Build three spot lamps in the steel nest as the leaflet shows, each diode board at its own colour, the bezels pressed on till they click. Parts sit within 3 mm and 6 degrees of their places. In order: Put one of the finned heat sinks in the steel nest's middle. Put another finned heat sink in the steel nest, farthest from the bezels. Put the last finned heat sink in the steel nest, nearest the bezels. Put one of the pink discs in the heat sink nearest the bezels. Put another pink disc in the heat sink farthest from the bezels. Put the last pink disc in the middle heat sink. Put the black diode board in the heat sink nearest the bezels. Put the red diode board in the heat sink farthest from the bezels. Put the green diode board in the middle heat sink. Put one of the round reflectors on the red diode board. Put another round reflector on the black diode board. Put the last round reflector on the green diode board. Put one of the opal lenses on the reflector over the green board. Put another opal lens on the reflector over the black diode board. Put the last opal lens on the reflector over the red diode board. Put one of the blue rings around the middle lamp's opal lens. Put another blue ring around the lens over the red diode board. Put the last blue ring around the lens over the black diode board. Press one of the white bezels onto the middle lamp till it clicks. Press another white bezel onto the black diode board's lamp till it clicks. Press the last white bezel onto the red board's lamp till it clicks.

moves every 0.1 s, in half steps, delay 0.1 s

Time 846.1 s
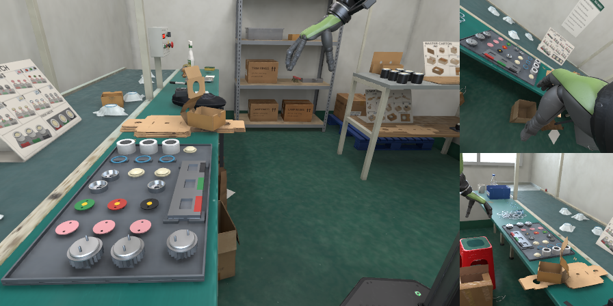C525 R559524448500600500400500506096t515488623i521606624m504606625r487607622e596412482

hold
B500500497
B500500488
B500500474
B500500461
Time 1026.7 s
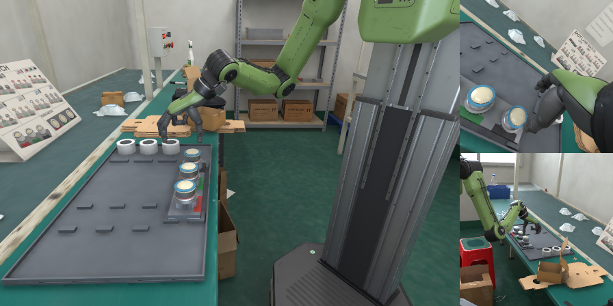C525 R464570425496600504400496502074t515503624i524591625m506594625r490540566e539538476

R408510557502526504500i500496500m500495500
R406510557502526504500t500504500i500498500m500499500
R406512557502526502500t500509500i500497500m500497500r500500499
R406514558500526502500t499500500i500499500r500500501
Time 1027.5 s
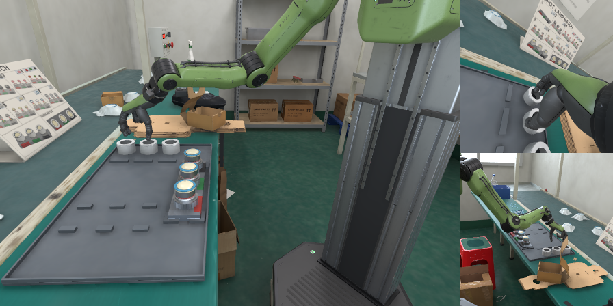C525 R425577447496600506408494539064t515507624i524586625m506587625r490540566e515527466

R452524533494514500500
R477514517496506500500
R494504508
hold
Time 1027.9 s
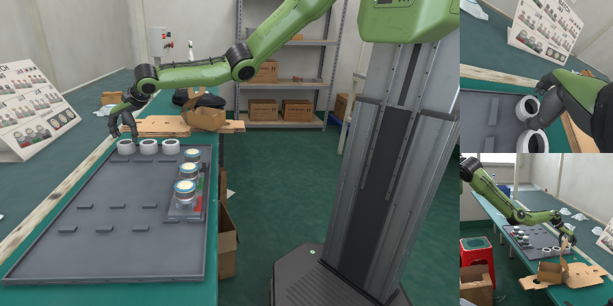C525 R416582452498600502412497547064t515507624i524586625m506587625r490540566e509523461

hold
hold
hold
R500518498498500500500
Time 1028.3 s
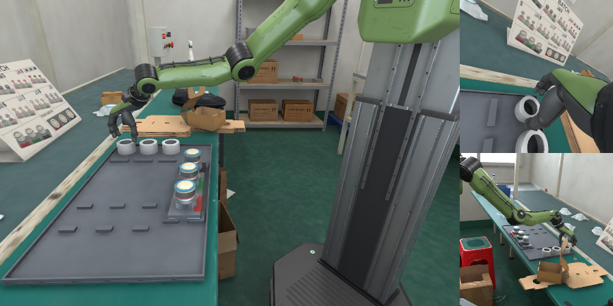C525 R416582453497600502412496546064t515507624i524586625m506587625r490540566e510524462

R500534498496500498500t500505500i500496500m500496500
R500536500496500498500t500506500i500495500m500495500
R500524500i500495500
R502514500498500500500t500505500i500495500m501495500
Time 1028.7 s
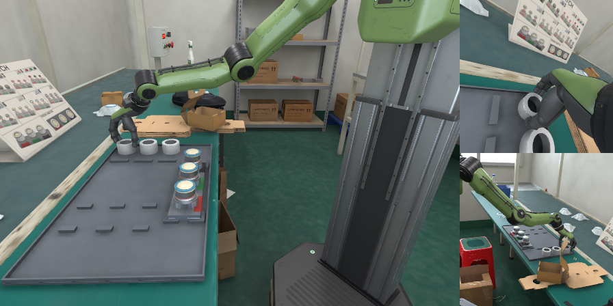C525 R416587453498600500411498547056t515512624i523582625m506583625r490540566e509523459

Rt500504500i500495500m501495500
Rt500499500i500499500m501500500
R500500500t501513499i499495500m500495499r500500498
R500496500t502527495i499488498m499489497r500500497
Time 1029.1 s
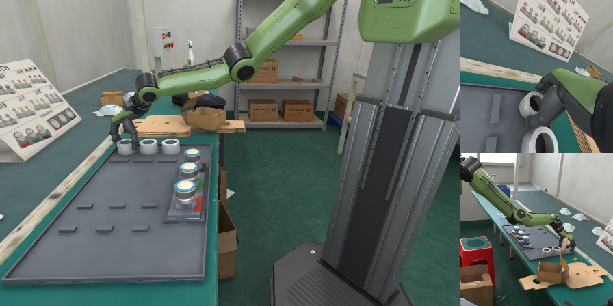C525 R416589453498600500412499547052t515513624i524580625m507581625r490540566e509523459

R504468496504500502500t503537490i499483497m499484495r500500497
R511436491508496502500t503534491i499482497m499483496r500500497
R524416475510490505500t503536490i498480496m500481495r500500497
R541414458512484505500r500500497
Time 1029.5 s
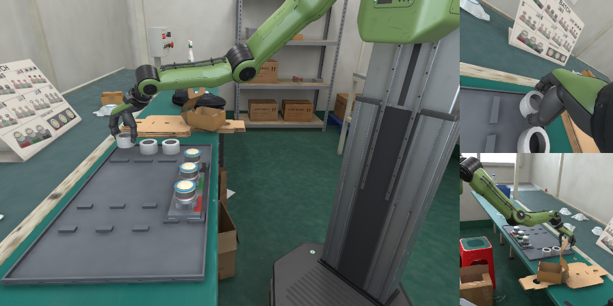C525 R418577450496600504410495544048t516516624i524579625m506580625r490540562e512525464

R557428443510478503500r500500497
R568446434508474502500
R575464426504470500500r500501497
R579476425504468498500
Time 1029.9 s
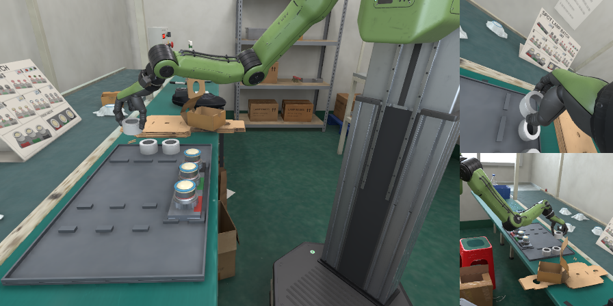C525 R431565438492599509404490526048t515515624i524579625m506579625r490541559e520529470

R581488423500468498500
R581496421498468496500r500501498
R581502419498468494500
R581504419496466494500
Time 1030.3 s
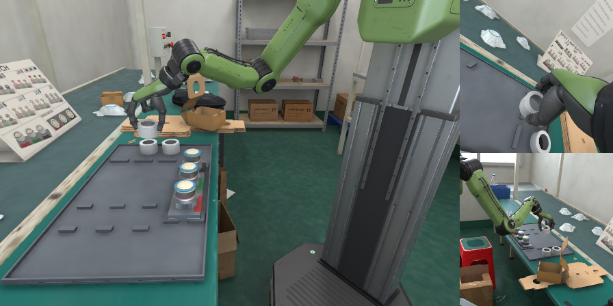C525 R448563423492599507400492503048t515515625i524579625m506579625r490542556e529536468

R581508419496466494500
R583514421496468492500
R581518421494468492500
R577522424494470494500
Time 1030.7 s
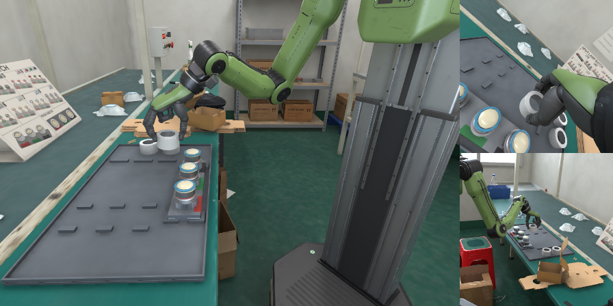C525 R465565406495600503402496480048t515515625i524579625m506579625r490542556e540543460

R562526438494474494500
R547526455494482496500
R526518473496490498500
hold
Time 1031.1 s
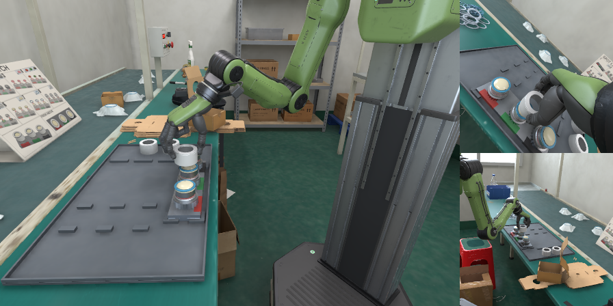C525 R475570397498600499406498466048t515515625i524579625m506579625r490542556e549547454

hold
hold
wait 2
R502500500500502498500
R502500500500504496500
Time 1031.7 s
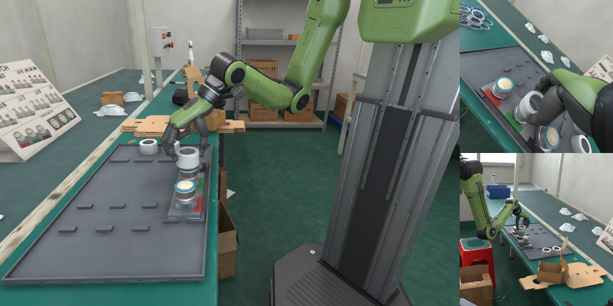C525 R476570396498600499406498466048t515515625i524579625m506579625r490542556e549547454

R500504500
R500510500
R500516500
R500518502498502500500
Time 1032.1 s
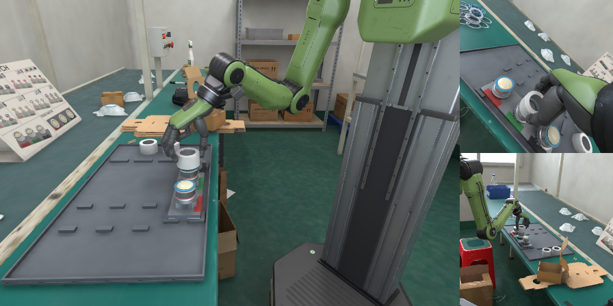C525 R476571396500600499405500467048t515515625i524579625m506579625r490542556e549547454

R500518502
R500518500
R500518498
R502520500500500500500
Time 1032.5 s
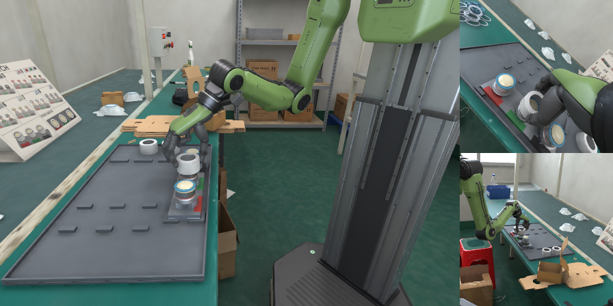C525 R476575397501600498405500468048t515515625i524579625m506579625r490542556e551547454

R500518500500500500500m500483496r500501500
R500518500
R500518500500500500500
R500520500
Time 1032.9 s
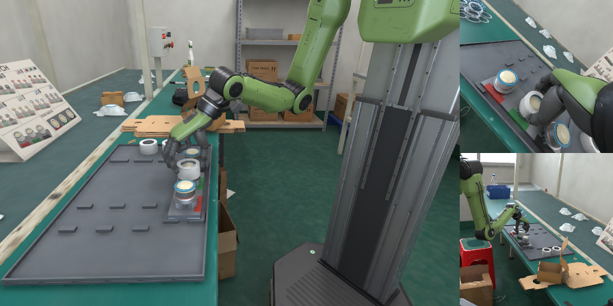C525 R476579397501600498405500468049t515515624i524579625m506579625r490543556e551547455

R500524500500500498500
R500528502
R500530502
hold
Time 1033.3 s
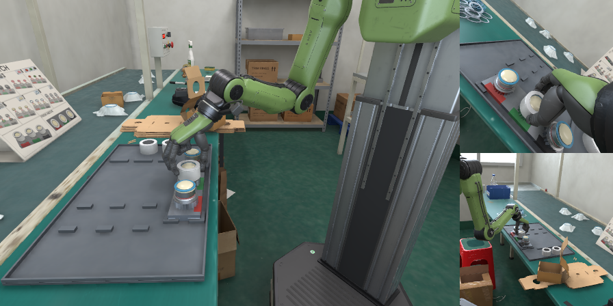C525 R476580396500600497405499468048t515515624i524578625m506579624r490543556e552547455

hold
R500514502t504543486i498480496m500480495
R502504502t503536490i498483497m500484496
R500502502502500498500t501512498i499494499m500494499
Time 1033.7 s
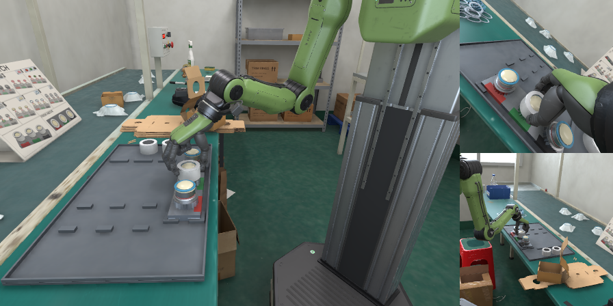C525 R476580396501600497405500468048t515515624i524578625m506579624r490543556e551547455

Rt500499500i500501500m500501500
Rt500498500i500502500m500502500
R502504502t500497500i500503500m500503500
Rt500497500i500504500m500504500
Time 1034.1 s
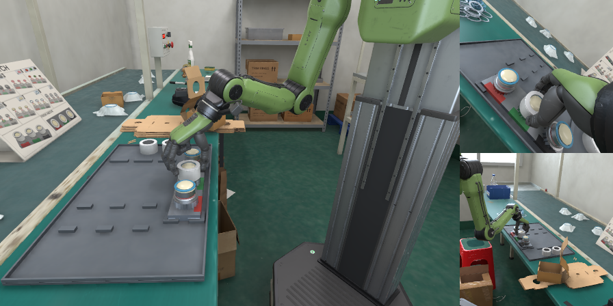C525 R476580397501600498405500468054t515512624i524581625m506581624r490543556e552547455

Rt500493499i500508500m500509500r500498504
Rt500495500m500506501r500499505
Rt500497500i500503500m500502500r500499505
Rm500499500r500499506
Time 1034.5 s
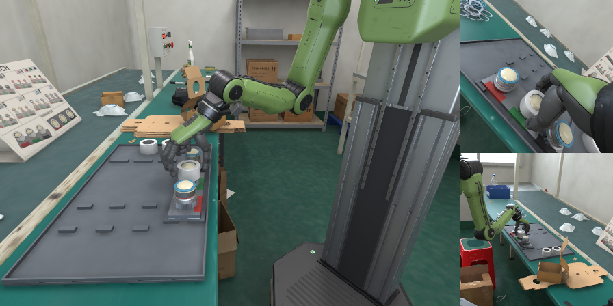C525 R476580397501600498405500468067t515506624i524588625m506588625r490542560e552547455

Rt500501500r500499505
Rr500499504
hold
hold
R500500498
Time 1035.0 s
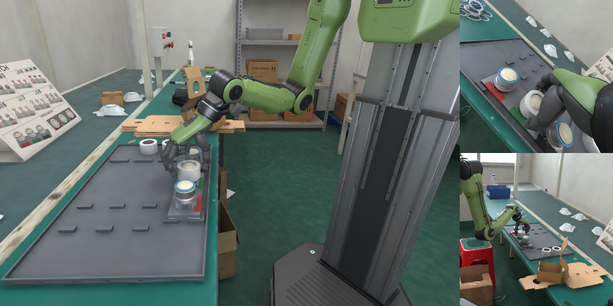C525 R476580397501600498405500468066t515506624i524587625m506587625r490540566e552547455

hold
R500500498
R500500498
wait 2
R496472506500502502500t500501500i500499500m500499500
R489444515502506502500
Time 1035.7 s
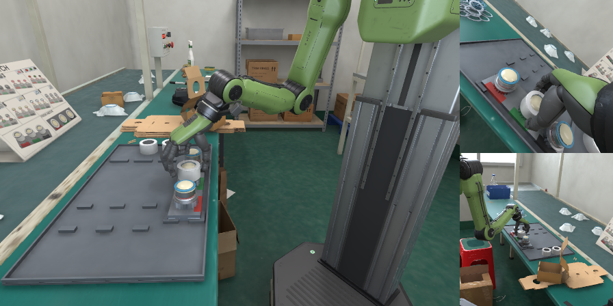C525 R475578397501600498405500468065t515507624i524587625m506587625r490540566e551547455

R474438536504516504500
R456450559504526504500
R445472575504532504500
R443492581504534504500
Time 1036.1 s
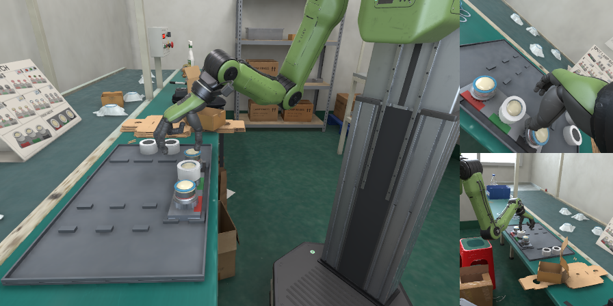C525 R467568408497600500401498484064t515507624i524586625m506586625r490540566e542543462

R441506583502536504500
R441514583502536504500
R439520582502534504500
R439522584502534504500
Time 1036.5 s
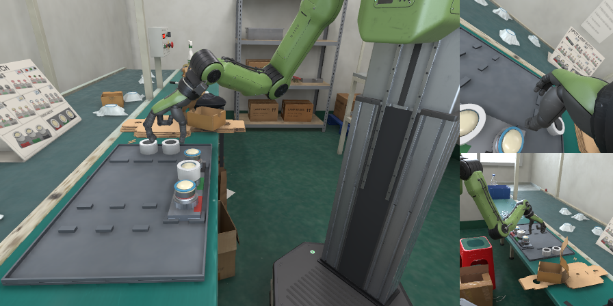C525 R455571425495600502401495510064t515507624i524586625m506586625r490540566e534537472

R439526584502536502500
R441528585500536502500
R441528583500534502500
R443528583500534500500
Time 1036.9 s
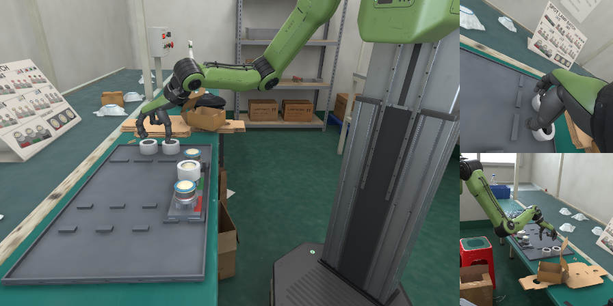C525 R442577442495600504407494535064t515507624i524586625m506586625r490540566e528533476

R452524569500528500500
R465518552500520500500
R482508529500510500500
hold
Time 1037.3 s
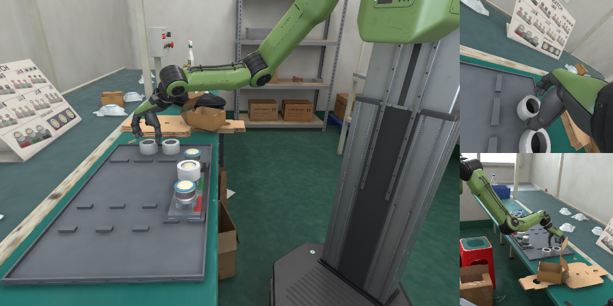C525 R434582453496600504413495550064t515507624i524586625m506586625r490540566e523530475

hold
R502498500
hold
hold
R500498500500500500500
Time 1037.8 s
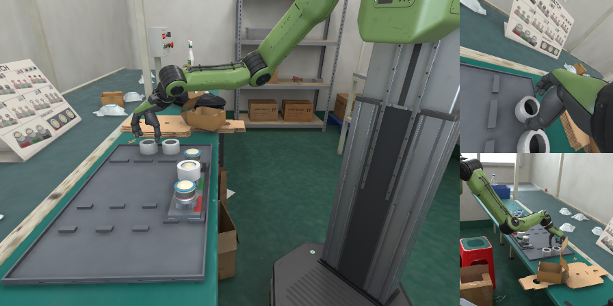C525 R434581453496600504413494550064t515507624i524586625m506586625r490540566e523530475

hold
R500500500
hold
R502500500
hold
R500510500
R498526500498500498500
R500536500496500498500t500506500i500493500m500495500
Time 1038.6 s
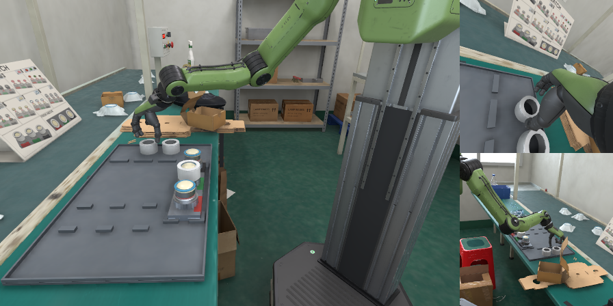C525 R434583453496600504413495550064t515507624i524586625m506586625r490540566e523530474

R500532500
R502520502498500500500t500506500m500495500
R502508502t500505500i500495500m500495500
Rt500499500i500500501
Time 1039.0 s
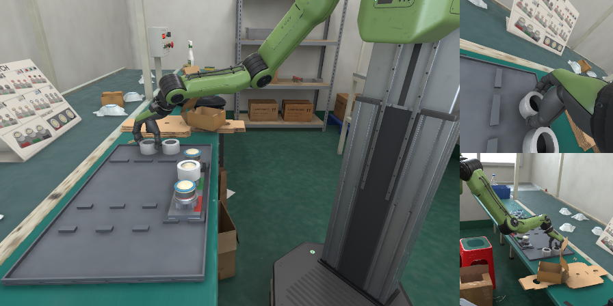C525 R434588453497600502413497550053t515512624i524580625m506581625r490540566e524531473

Rt500501500i499499500m500500501
Rt501514499i499493500m500495499r500500499
R502486498t502528495i499486498m500489497r500500497
R504458494504498502500t503536491i499482497m500484495
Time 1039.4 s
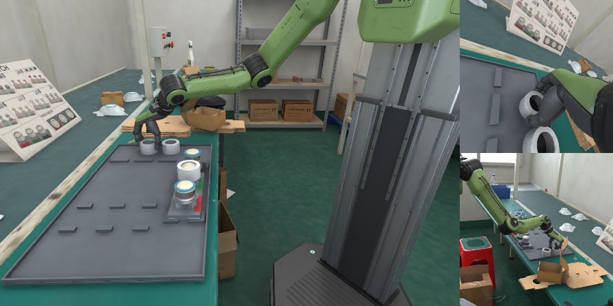C525 R435588453497600502413497550051t515514624i524579625m506580625r490540565e524531473

R515434485508492504500r500500497
R532424472508486504500t503536490i498480496m500482495r500500497
R551430457508480504500
R563444444506472502500r500500497
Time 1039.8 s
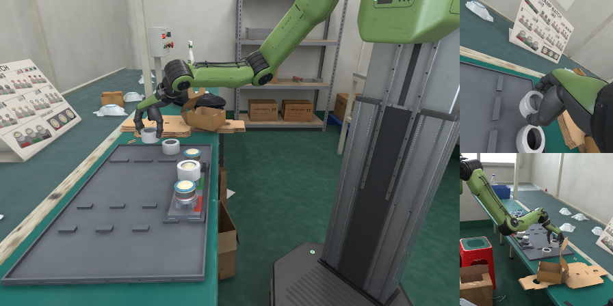C525 R441573448493600507409491541048t515515624i525579625m507579625r490540561e527530480

R570460436504468500500i497480496r500501497
R574474432500466498500
R576484430498466498500
R578492431498466496500r500501498
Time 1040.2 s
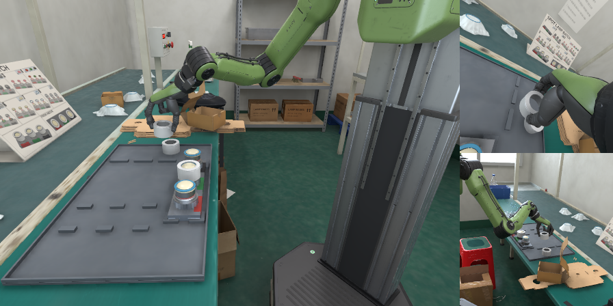C525 R456566435491599506402490518048t515515624i525579625m507579625r490541558e534533482

R578500433498466494500
R576508432496466494500
R566514440496470494500
R551522455496478496500
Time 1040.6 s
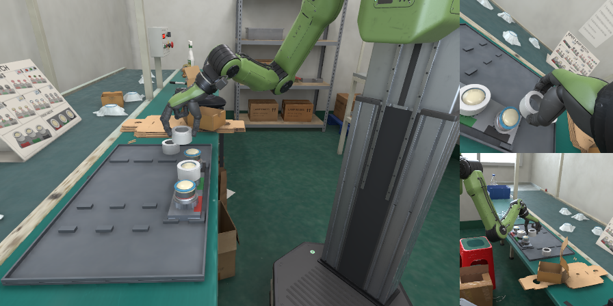C525 R471567422494600503400494495048t515515624i525579625m507579625r490542556e544539478

R532520472496486496500
R515512487
R504504492
R500502496
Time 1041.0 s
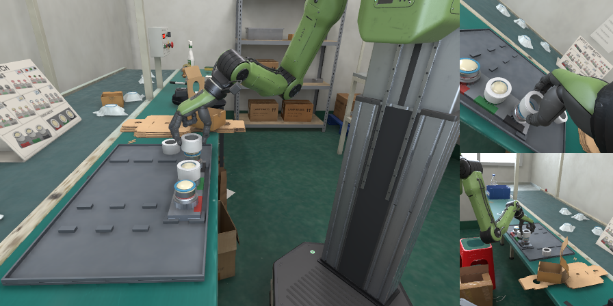C525 R475570418496600501401496488048t515515624i525579625m507579625r490542556e548541476

hold
hold
R500504502498500500500
R502510502496502502500
R502516502496502500500
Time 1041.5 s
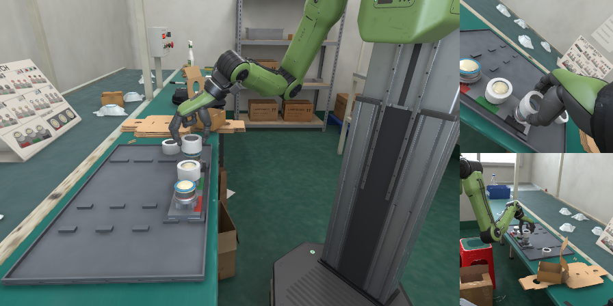C525 R475570418495600500401495489048t515515624i525579625m507579625r490542556e549541477

R500518502
R500520500
R500520500498500498500
R500518500
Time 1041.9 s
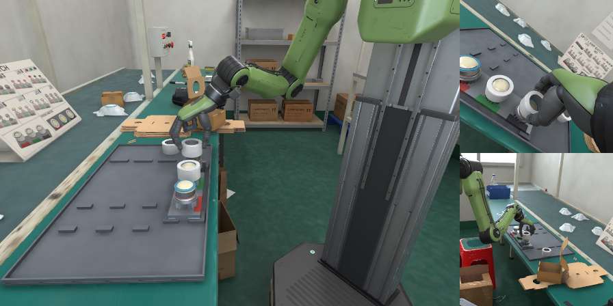C525 R475574419496600499401496489048t515515624i525579625m507579625r490542556e550541477

R500518500t505536489r500501499
R500518500
R500518500
R500518502500500498500
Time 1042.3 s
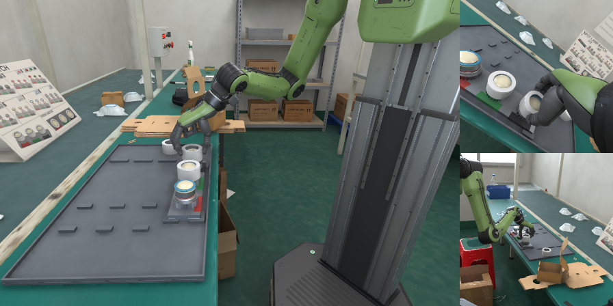C525 R475578419497600498401497489048t516515624i525579625m507579625r490543555e551541477

R500518502
R498522500
R498528502498500498500
R498528504500500498500t502536490
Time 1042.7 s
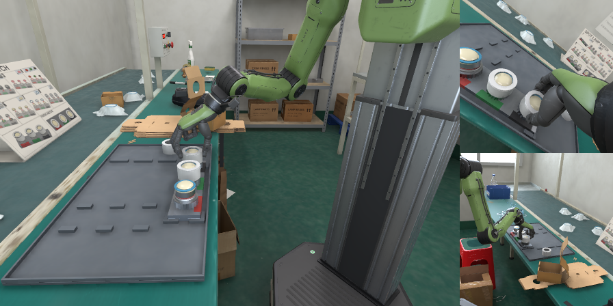C525 R475580418497600497401497489048t515515624i524578625m506579624r490543555e552541476

hold
hold
R500510504t504545485i497477495m500479495
R500500504t503536490i498482497m500483496
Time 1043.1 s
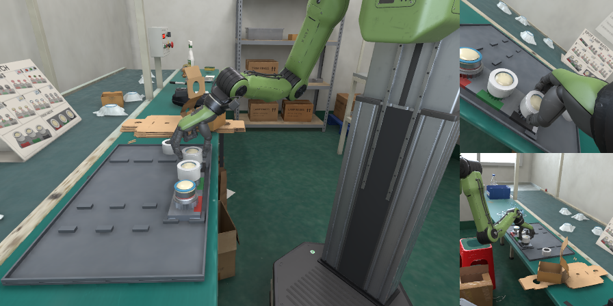C525 R475580418497600496401496489048t515515624i524578625m506579624r490543555e552542477

R500500502502500498500t501512498i499493499m500494499
Rt500499500i500501500m500501500
R502500502500500500500t500498500i500502500m500502500
Rt500497500i500503500m500503500
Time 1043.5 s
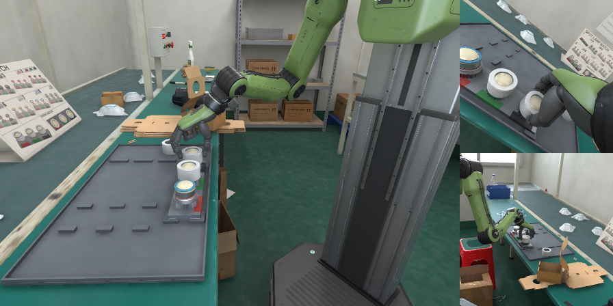C525 R475580418497600497401497489052t515513624i525580625m506580624r490543555e551541477

Rt500496500i500504500m500503500
Rt500492500i499508500m500508500r500498504
R500500500t500494500i499506500m500506500r500497506
Rt500497500i499502500m500502500r500497507
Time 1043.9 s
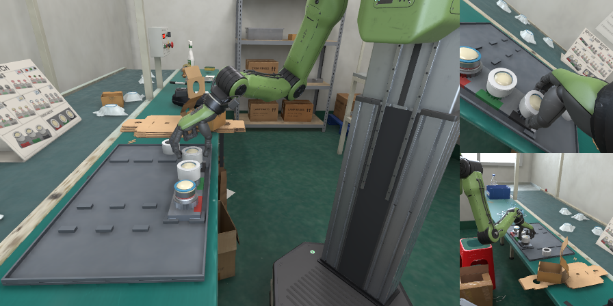C525 R475580419497600497401497489064t515507624i524586625m506586625r490542557e552541477

Rm500499501r500499506
Rt500501500r500500505
hold
hold
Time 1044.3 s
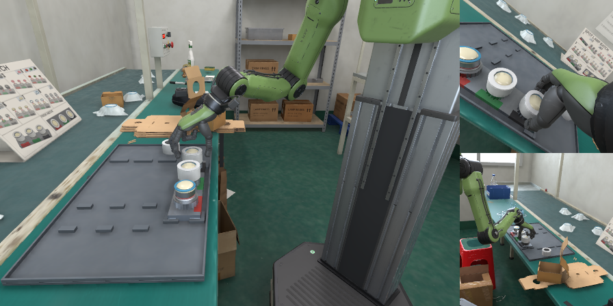C525 R475580419497600497401497489065t515506624i524587625m506587625r490540565e552541477

R498470502502502502500t500501500
R493442510504506504500
R480436531504518506500
R467452554504528504500
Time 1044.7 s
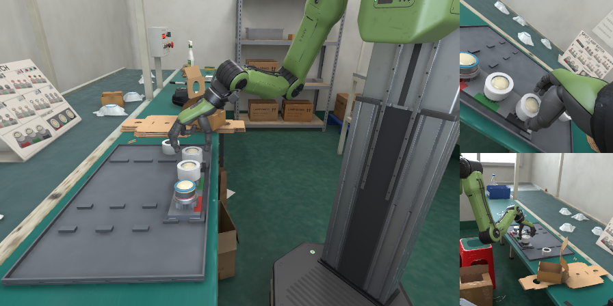C525 R474572420495600499400495493065t515507624i524587625m506586625r490540566e547539480

R458480566504534504500
R454506571502536502500
R454524573500536500500
R454534573500536500500
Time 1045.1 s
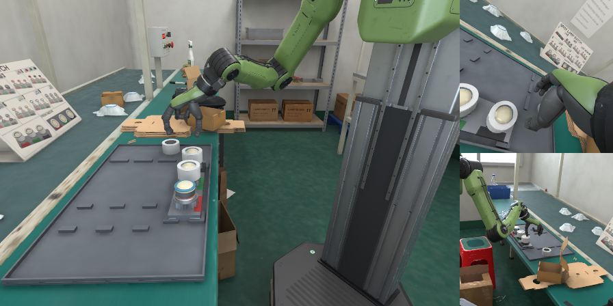C525 R466569432493600502401493514065t515507624i524587625m506586625r490540566e541534485

R452538573500536500500
R454540571500536500500
R460536562500532498500
R471528550500524500500
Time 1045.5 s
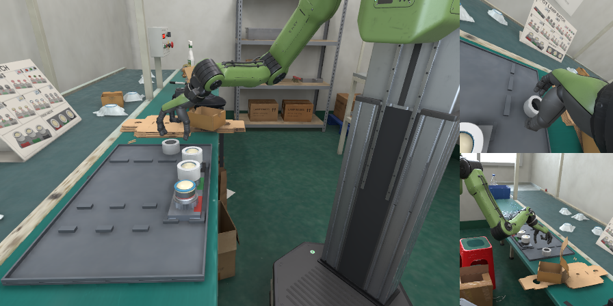C525 R456578449495600503410494543064t515507624i524587625m506586625r490540566e536530487

R484514529500512500500
R495504512
hold
hold
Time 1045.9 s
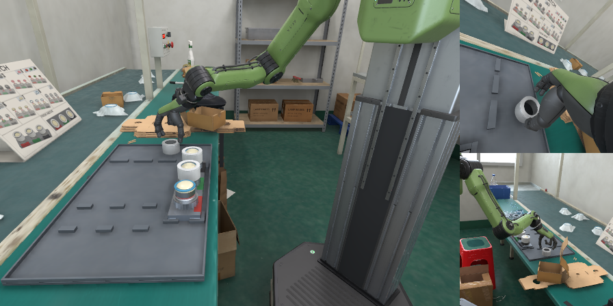C525 R453581454495600504413494550064t515507624i524587625m506586625r490540566e535530487

R500516502498500498500
R500534502t500505500i500495500m500496500
R500536500496500498500t500506500m500495500
R498526500498500498500t500506500i500495500m500495500
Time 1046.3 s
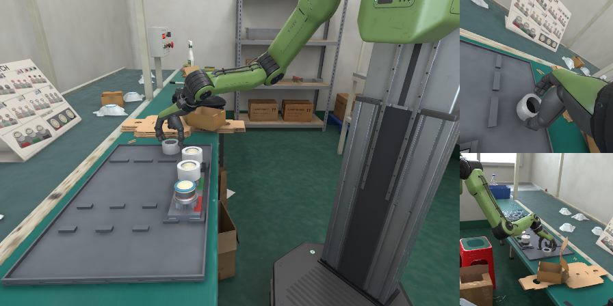C525 R453587454497600502413496550058t515510624i524583625m506583626r490540566e535531486

R500514500t500505500i500495500m500495500
R500504498t500504500i500495500m500495500
Rt500500501i500499500m500499499
R500500500500500500500t501513499i499494500m500494499r500500499
R502496498t502527495i499488499m500488497r500500497
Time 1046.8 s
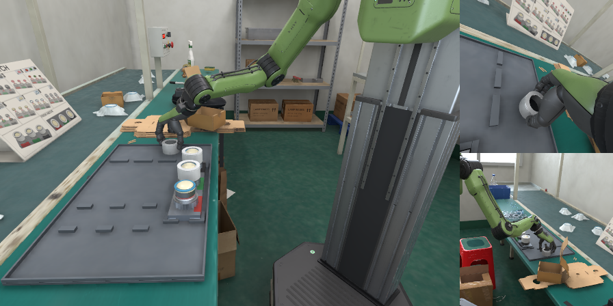C525 R453588454497600502413497550053t515512625i524580625m506580625r490540566e536532485

R505474488502496502500t503537490i499483497m500483495
R508448474504490504500r500500497
R515436451504480502500t503536490i498480496m500481495r500500497
R522438429502472500500
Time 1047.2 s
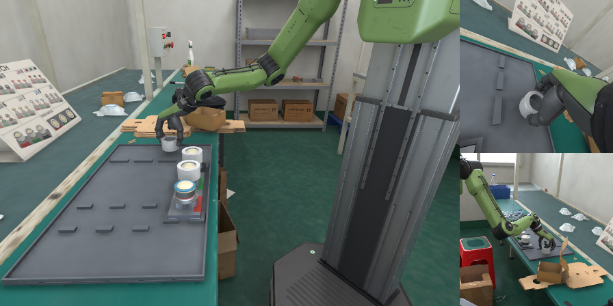C525 R453583452496600503412495547048t515516624i525579625m506579625r490540563e535531486

R525448415500466500500r500500497
R527458411500464498500
R527464411500464498500r500501497
R527468411498464498500
